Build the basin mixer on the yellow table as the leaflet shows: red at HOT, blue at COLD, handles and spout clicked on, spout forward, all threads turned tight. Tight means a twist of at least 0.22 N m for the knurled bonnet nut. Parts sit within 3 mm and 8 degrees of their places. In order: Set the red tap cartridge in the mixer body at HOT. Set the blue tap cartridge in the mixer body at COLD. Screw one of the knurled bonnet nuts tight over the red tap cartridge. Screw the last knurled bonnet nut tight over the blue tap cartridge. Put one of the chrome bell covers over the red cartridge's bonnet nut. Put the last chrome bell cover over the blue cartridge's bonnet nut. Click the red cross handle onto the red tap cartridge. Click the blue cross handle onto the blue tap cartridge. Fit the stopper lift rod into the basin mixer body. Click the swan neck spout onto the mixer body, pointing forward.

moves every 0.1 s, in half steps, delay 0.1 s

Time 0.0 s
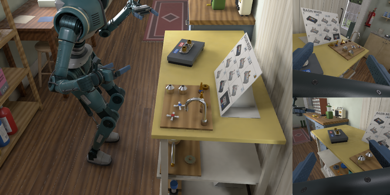C537 R459676551565508576575477438110e375703557 L496668686552507415415495448110e413713746

hold
B501499499
B502496498
B504492495
B507487493
B509483490
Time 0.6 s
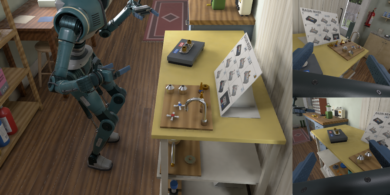C537 R459675548565508575575477438110e375703554 L497667683551507414414495449110e415713742

B511479488
B512475486
B514472484
B516469483
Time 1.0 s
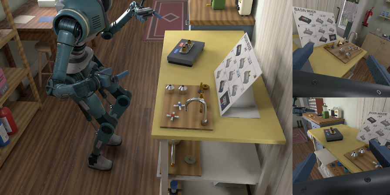C537 R458675536568508573572477435110e374703544 L501668669548507412412495452110e421713730

B517467481
B518464480
B519462479
B520461478
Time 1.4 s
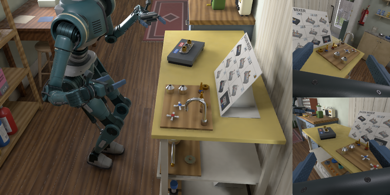C537 R455675514573508568568477430110e372703529 L507667644542507409409495458110e430713713

B520461477
B520461477
B519461478
B519461478
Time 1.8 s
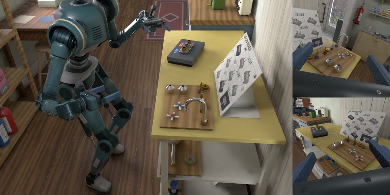C537 R452676495577508564564477426110e369703513 L511668622536507407407495463110e439713692

B519462479
B519464480
B517466481
B516469482
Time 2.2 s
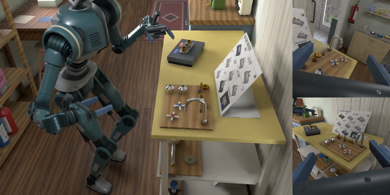C537 R447676474580508559559477423110e365703498 L513668597531507405405495469110e446713673

B514472484
B513475486
B511479488
B509483490
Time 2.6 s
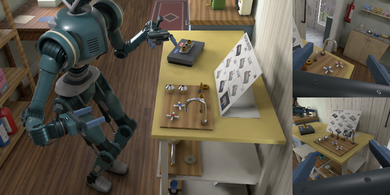C537 R442676460583508555555477420110e362703487 L514668579526507404404495473110e450713659

B507486492
B505490494
B503495497
hold
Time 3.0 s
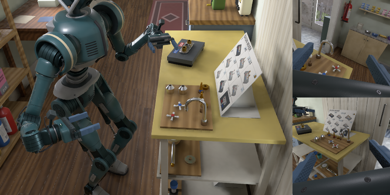C537 R439676453584508554554477419110e361703483 L514667571524507403403495476110e452713653

hold
hold
hold
hold
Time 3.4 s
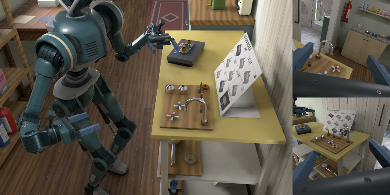C537 R439676453584508554554477419110e361703483 L514667571524507403403495475110e452713653

R500510500e500510500 L500510500e500510500
R500526500e500526500 L500526500e500526500
R500542500e501540502 L500542500e497540499
R500552500e499546503 L500552500e493544499
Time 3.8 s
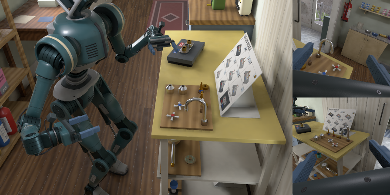C537 R439682453584508554554477419110e361707484 L514674571524507403403495475110e451718653

R500554500e500546504 L500554500e491544500
R500546500e500542500 L500546500e497542499
R500540500e499540498 L500540500e502542499
R500532500e500540496 L500532500e510542501
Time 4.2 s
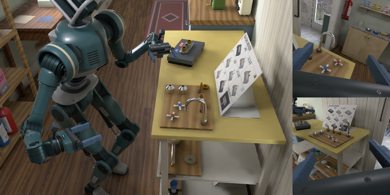C537 R439692453584508554554477419110e361717484 L514684571524507403403495475110e450727653

R500518500e502528495 L500518500e513530502
hold
R500498500
hold
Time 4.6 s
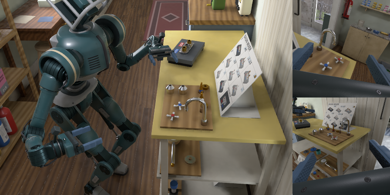C537 R439693453584508554554477419110e361720483 L514685571524507403403495476110e452730653

hold
E501500
L500500500 E514497
E541490
E576482
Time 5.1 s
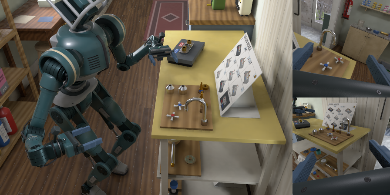C537 R439693453584508554554477419110e361720483 L514685571524507403403495475110e452730653

E604475
E617472
E610474
E585480
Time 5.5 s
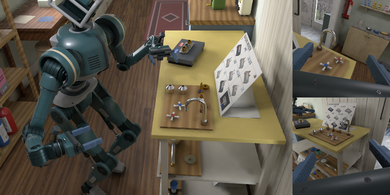C537 R439693453584508554554477419110e361720483 L514685571524507403403495475110e452730653

hold
hold
hold
hold
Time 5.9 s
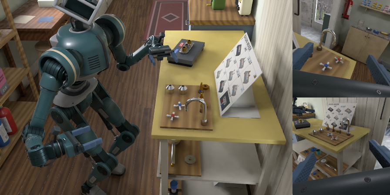C537 R439693453584508554554477419110e361720483 L514685571524507403403495475110e452730653

hold
hold
hold
Le500494510
Le505480539
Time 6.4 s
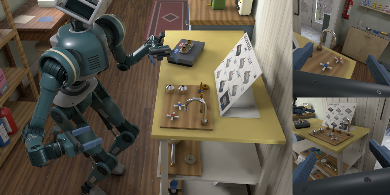C537 R439693453584508554554477419110e361720483 L514685571524507403403495475110e452730654

Le510468563
Le513460569
Le515454567
Le515450565
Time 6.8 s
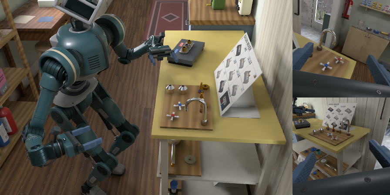C537 R439693453584508554554477419110e361720483 L514685571524507403403495476110e455722667

Le518448562
Le518450552
hold
hold
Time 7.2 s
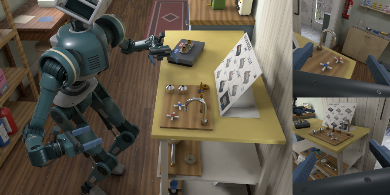C537 R439693453584508554554477419110e361720483 L514685571524507403403494476110e458713677

Le499496504
hold
hold
L517502495506496501500
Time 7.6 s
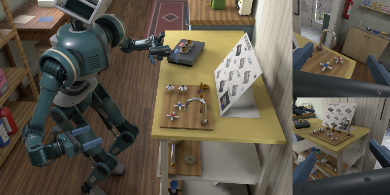C537 R439693453584508554554477419110e361720483 L514685571524507403403494475110e458712678

L536508490511490504500
L556516483519484507500
L567526479524480512500
L570530480526480513500
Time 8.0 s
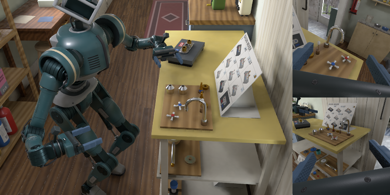C537 R439693453584508554554477419110e361720483 L524688568533520408406493466110e470708676

L564532483525480510500
L547526488519484507500
L530518493511490506500
L513510496506496503500
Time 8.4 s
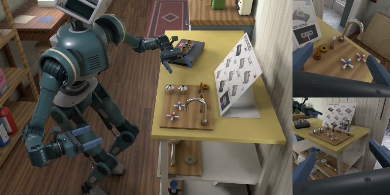C537 R439693453584508554554477419110e361720483 L535694565541535416411493454110e480709670

hold
hold
hold
L518512491508496503460
L538528482515490507460
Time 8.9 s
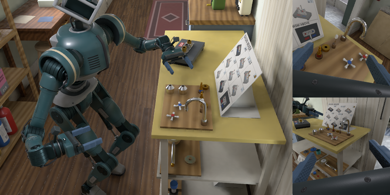C537 R439693453584508554554477419110e361720483 L536695564541538417412494453107e482709668

L555550473521484510460
L562570472527482511460
L562576472529480511460
L557570473529480511462
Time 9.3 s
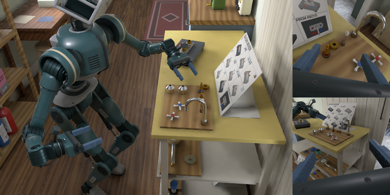C537 R439693453584508553554477419110e361720483 L547706559547552428418496443075e490712655

L546550478521484510500
L533526483515490507500
L517510493
hold
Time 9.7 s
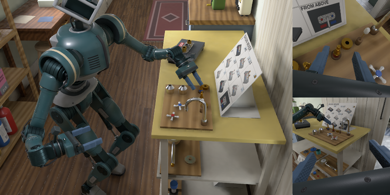C537 R439693453584508554554477419110e361720483 L556715555550564441424500435042e495712645

hold
hold
L507512495
L514526488
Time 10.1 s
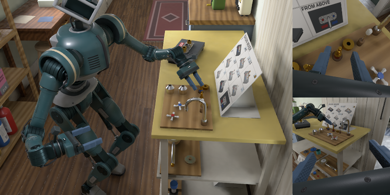C537 R439693453584508554554477419110e361720483 L557716554550564441424500435042e495712645

L518538481
L520540479500500500478
L515534482
L510522490
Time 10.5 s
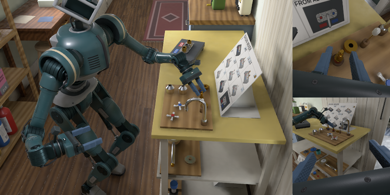C537 R439693453584508554554477419110e361720483 L561724550550564442424500435028e495714641

L505510495
L502504498
hold
L500500500500500500480
hold
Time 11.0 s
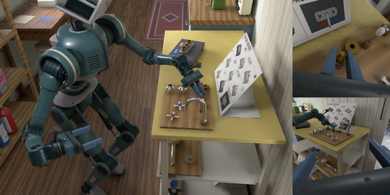C537 R439693453584508554554477419110e361720483 L561725550550564441424500435020e495714641

hold
hold
hold
hold
L500484500
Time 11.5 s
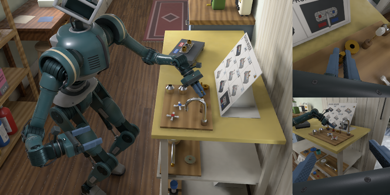C537 R439693453584508554554477419110e361720483 L561725550550564441424500435011e495714641

L499466504
L501440518500494500500
L501424539500490500500
L503424563500486500500
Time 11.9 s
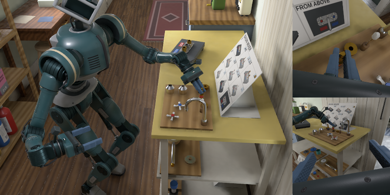C537 R439693453584508554554477419110e361720483 L561717552551564443426500433011e497711642

L502438584500486500500
L502452598500486500500
L501462604500486500500
L502470606500486500500
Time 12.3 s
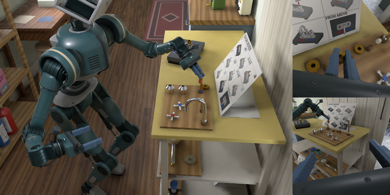C537 R439693453584508554554477419110e361720483 L562704570557564448433500426011e496706656

L502476608500486500500e465478575
L501480610500486500500e459478574
L501484610500486500500
L501488612500486500500
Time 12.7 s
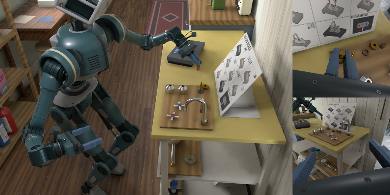C537 R439693453584508554554477419110e361720483 L562699593562564454440500420011e487701672

L501490612500486500500e444482557
L499492611500484500500e442496541
L501494612500484500500e445508527
L501498612502486502500e451516516
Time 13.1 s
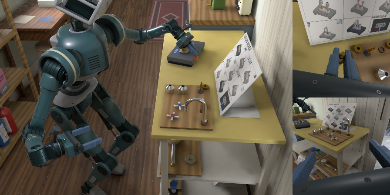C537 R439693453584508554554477419110e361720483 L562696619567563461450500413011e475699681

L501500614502486502500
L499502613500484500500
L499504613500484500500
L501506614500484500500
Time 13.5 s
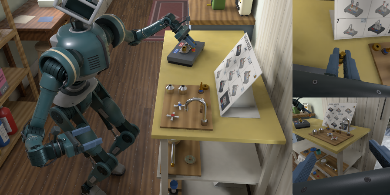C537 R439693453584508554554477419110e361720483 L562696639570564467458500409011e466703683

L501508612500486502500
L499510611500486502500
L499510611502486500500
L497512611502484500500
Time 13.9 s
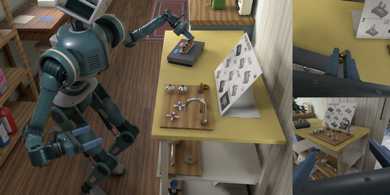C537 R439693453584508554554477419110e361720483 L562697666573564475468500405011e460705683

L500516609500484500500
L499520603500486500500
L499526591500488500500
L499524567500490500500
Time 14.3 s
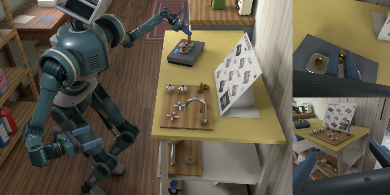C537 R439693453584508554554477419110e361720483 L562700685575564482477500403011e458706683

L499520542500492500500
L501512520
hold
hold
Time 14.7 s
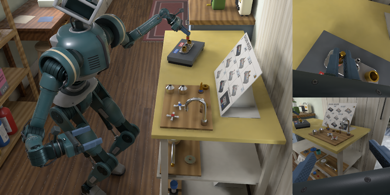C537 R439693453584508554554477419110e361720483 L562704693576564485481499402011e457706683

hold
hold
L505500497
L509500495
L513502496
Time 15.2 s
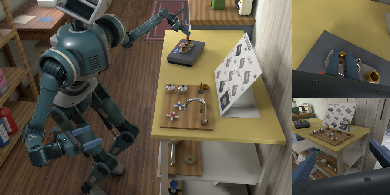C537 R439693453584508554554477419110e361720483 L563704693576564485481500402011e458706683

L513504498
L509508497
L502512498
L500520500
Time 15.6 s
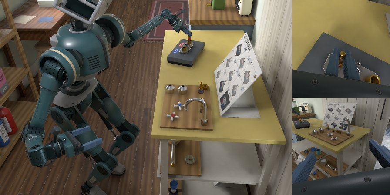C537 R439693453584508554554477419110e361720483 L565705692576564485481500402011e459706683

L498526500
L500528500
L500524500
L500514500
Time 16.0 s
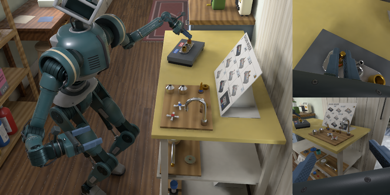C537 R439693453584508554554477419110e361720483 L565711692576564485481500402011e457708682

hold
hold
L500500500502500500517
hold
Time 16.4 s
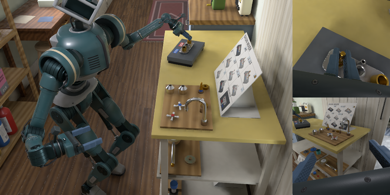C537 R439693453584508554554477419110e361720483 L565712692576564486481500402013e457708682

hold
hold
L500496498
L500476498498502500500
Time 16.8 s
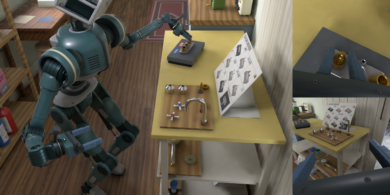C537 R439693453584508554554477419110e361720483 L565711692575564486481500402028e457708682

L499452494498506500500
L499436471500510500500
L498436441502512502500
L497460412500514502500
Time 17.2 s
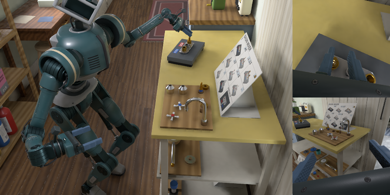C537 R439693453584508554554477419110e361720483 L564699684574565480474500403028e460703685

L496490396500514500514e506510491
L497508388500514500500
L497510386500514500500
L497512386500514500500
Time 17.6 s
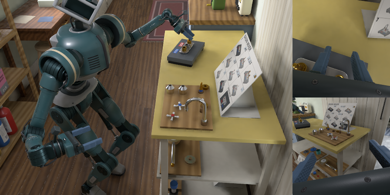C537 R439693453584508554554477419110e361720483 L563700663572565474466500406042e461705683

L495514386500514500500
L495514386500514500500
L495514386500514500500
L495516386498514500500
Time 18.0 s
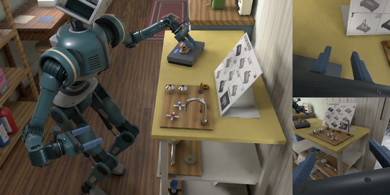C537 R439693453584508554554477419110e361720483 L562703639569565468457501410042e465705682

L497516386498514500500
L497516388500514500500
L495516388500514500500e545502475
L495516388500514500500e548508466
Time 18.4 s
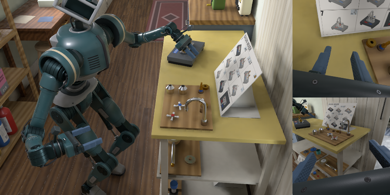C537 R439693453584508554554477419110e361720483 L561707612564565460447500415042e473705678

L495518386500514500500e550514456
L495518386500514500500e550520446
L495520388500514500500e545526437
L496522392500514500500
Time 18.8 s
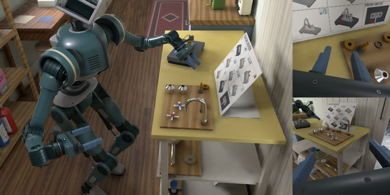C537 R439693453584508554554477419110e361720483 L560711591561566455440500420042e484708667

L495522402500514500500
L496520426500510500500
L498516453500506500500
L498510477
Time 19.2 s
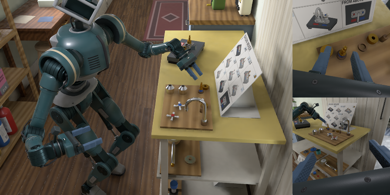C537 R439693453584508554554477419110e361720483 L559715575557566451434500425042e489712656

L499504492
hold
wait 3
L500500502
hold
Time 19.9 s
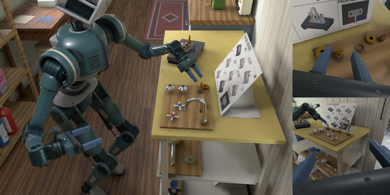C537 R439693453584508554554477419110e361720483 L559715574557566451434500425042e489713656

L500500502
hold
hold
hold
L507512493
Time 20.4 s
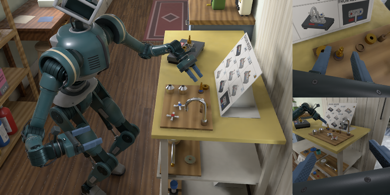C537 R439693453584508554554477419110e361720483 L559715575557566451434500425042e489713656

L514526488
L519538483
L519540481500500500478
L515534482
